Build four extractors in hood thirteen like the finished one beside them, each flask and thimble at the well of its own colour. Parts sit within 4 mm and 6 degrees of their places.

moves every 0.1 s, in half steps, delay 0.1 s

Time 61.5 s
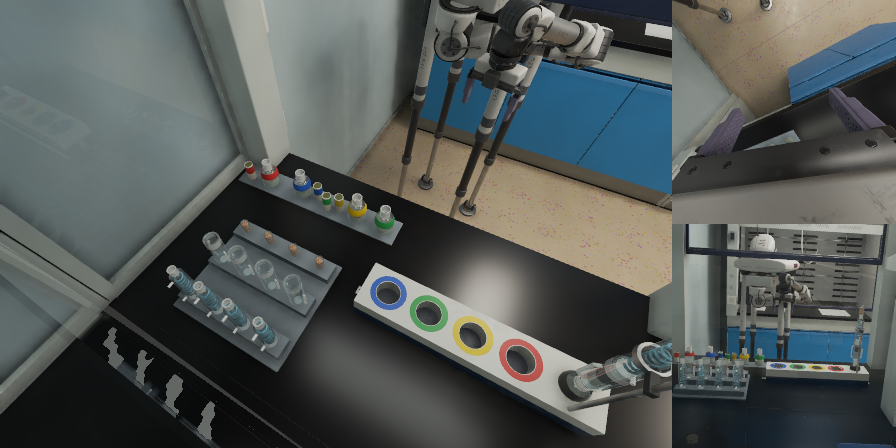C554 R595648449500600500570500429110e669627485

hold
R500500500500484500500e504474516
R500500500500458500500
R500500500500430500500
R500500500500410500500e502482512
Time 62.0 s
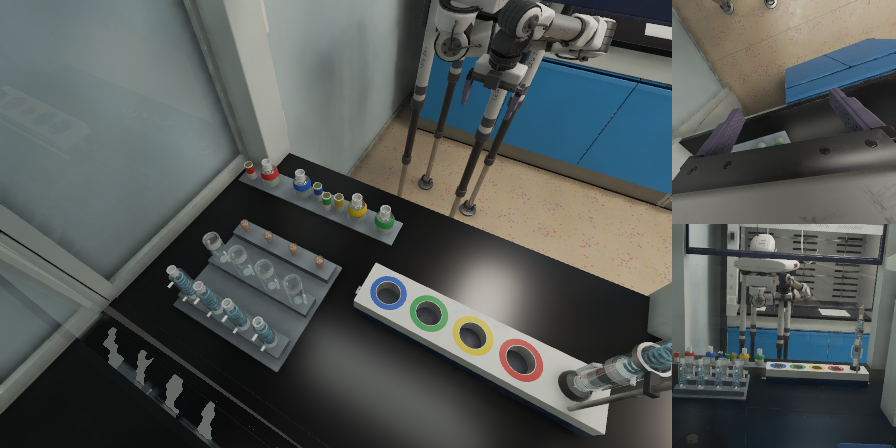C554 R595648449500600500587500450110e669621489

R500500500500400500500e502504500
R500500500500396502500e500508498
R500500500500396502500e500504500
R500500500500396500500e500500500
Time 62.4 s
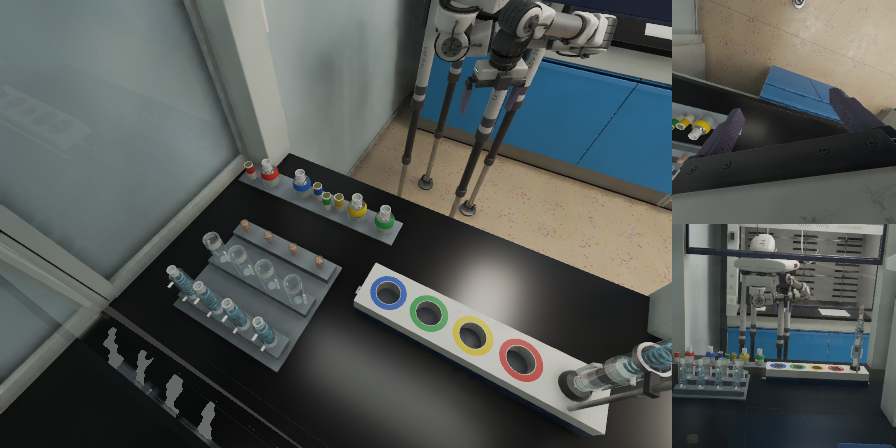C554 R595648449500600500598500520110e670621489

R500500500500396500500e500500500
R500500500500396500500e500504498
R500500500500396500500e500500500
R500500500500396500500e500500500
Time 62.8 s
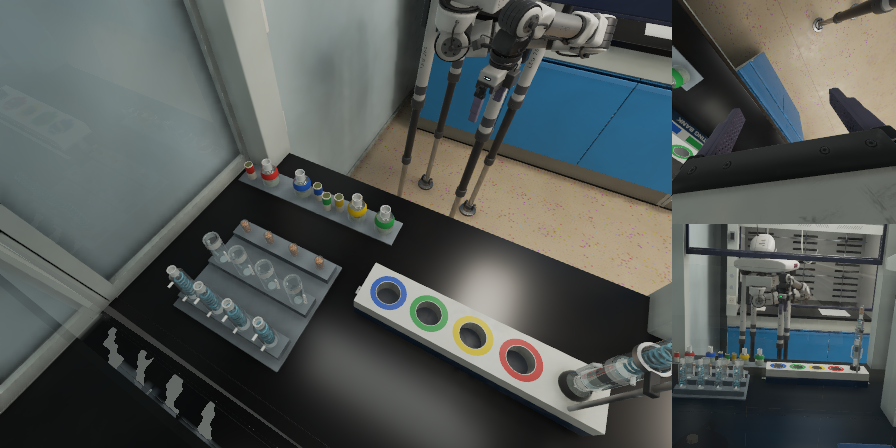C554 R596648449500600500560500580110e670621489

R500500500500396500500e500496502
R500500500500396502500e498500500
R500500500500396502500e498504498
R500500500500396500500e502506498
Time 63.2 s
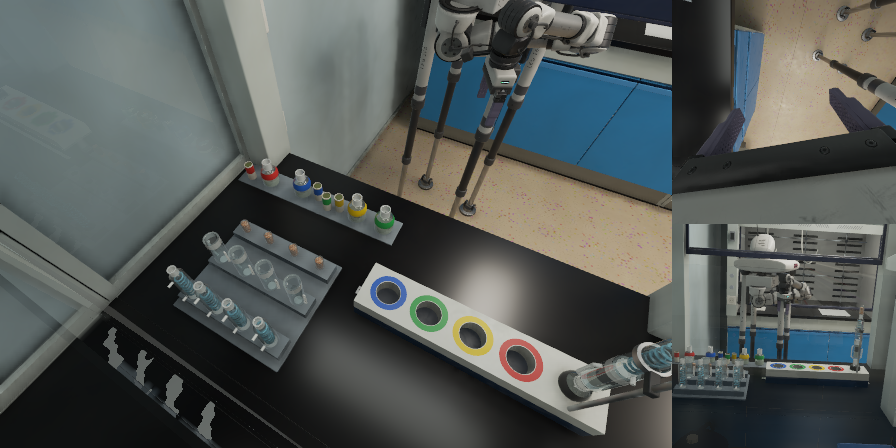C554 R595648449500600500490500600110e670621489

R500500500500396500500e500502498
R500500500500396500500e500498500
R500500500500406500500e498500498
R500500500500420500500e500500500
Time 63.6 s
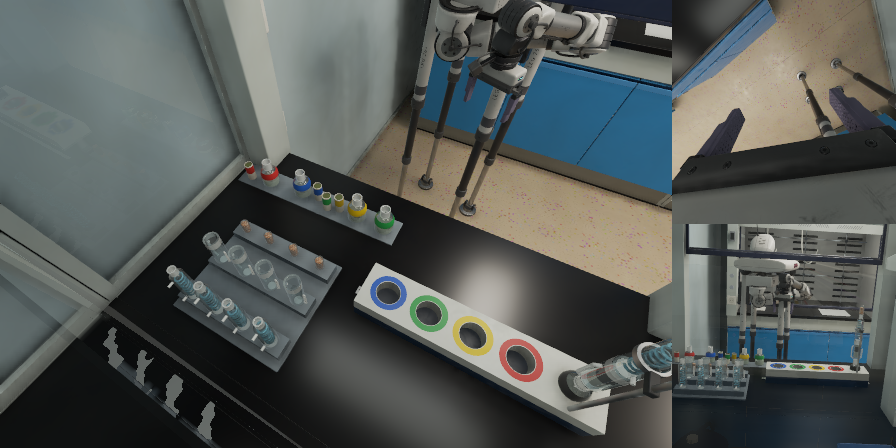C554 R596648449500600500427500569110e670621489

R496498496498446502500
R490494490494474504500
R481490477488494506500e498480504
R469486465482500510500e496478500
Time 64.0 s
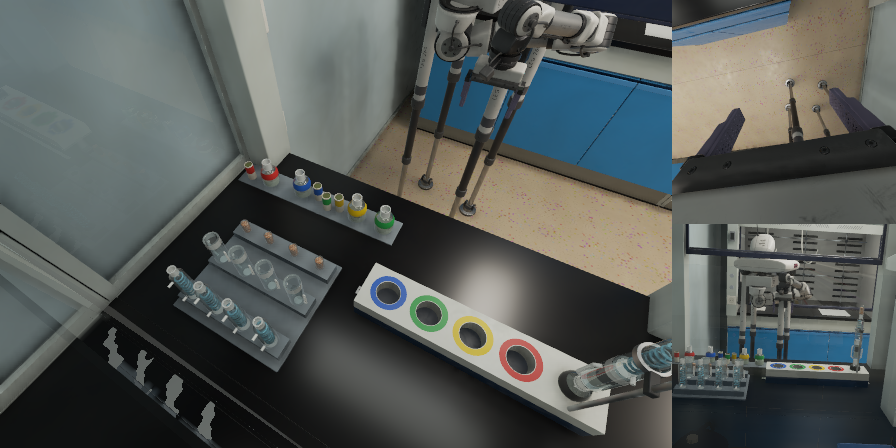C554 R593647446497600494413500549110e669619489

R459480455476500513500e494474500
R451476447470500517500e492484494
R448474443468500517500
R446472441467502519500
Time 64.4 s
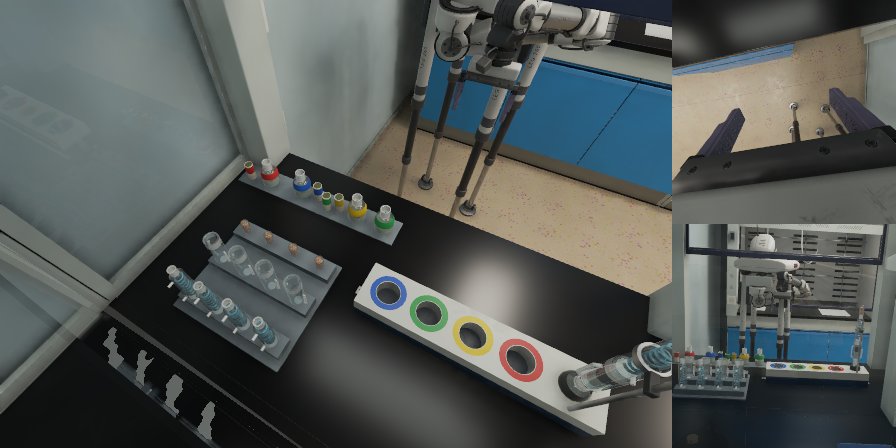C554 R584642436488596477413500549110e668615488

R448472441467502519500
R448472443467500519500
R447470445468500517500
R447470445468500517500
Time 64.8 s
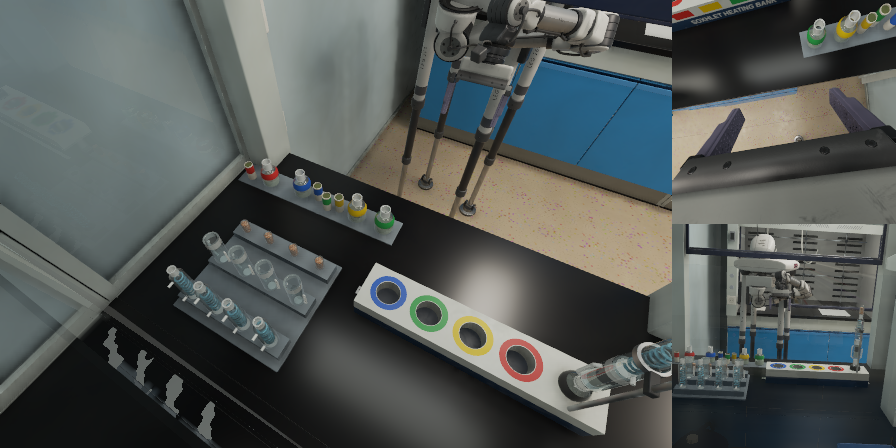C554 R572636423474585454413500549110e665617482

R450470443468500517500
R450470443467500519500
R449470445467500519500
R449470445468500517500
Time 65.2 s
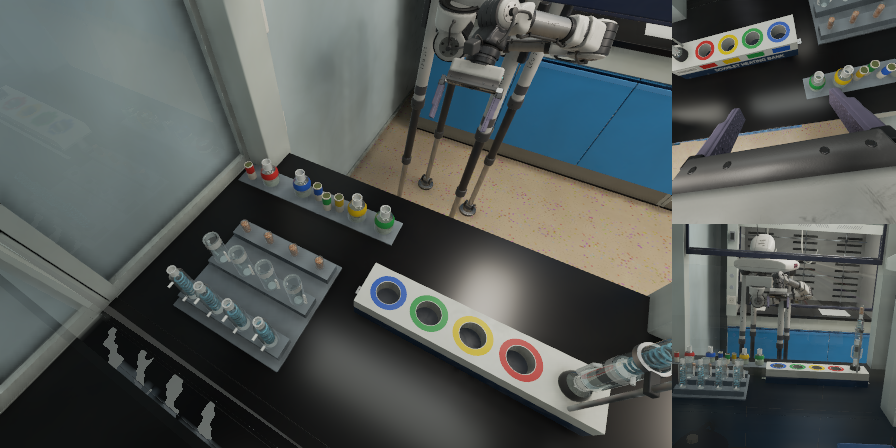C554 R563630413465571438413500549110e663620477

R451470449470502517500
R455472453472502515500
R467478463478500511500
R479486475486500508500
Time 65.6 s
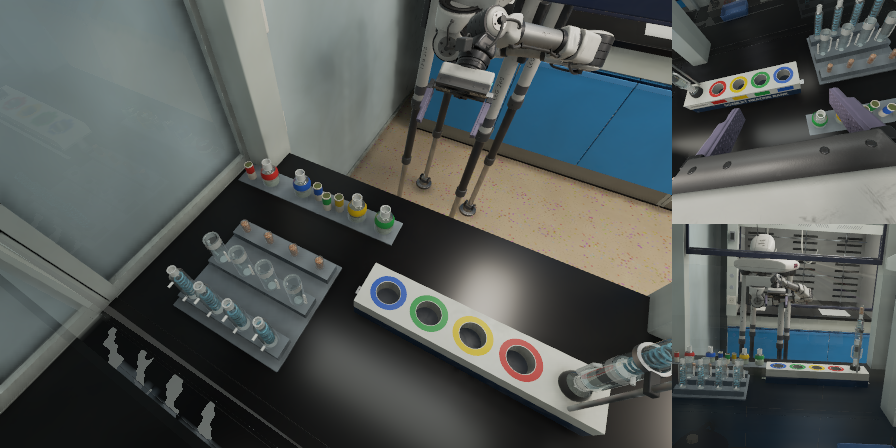C554 R554625403459554427413500549110e659623471

R488492488492500506500
hold
hold
R500500500
